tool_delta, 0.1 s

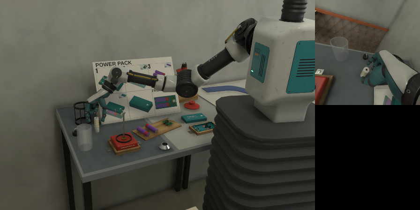R -250 595 1133, 6 94 -34, -98 0 -18, 28, tips 15 17 125, 15 76 126, 6 44 74, -10 40 66, -22 39 59. Base. Camera 658, 2 41 91, 100 -4 0

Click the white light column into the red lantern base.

R500500500500500500499t500503500i500497500m500500500r500500499l501500499 B500500500
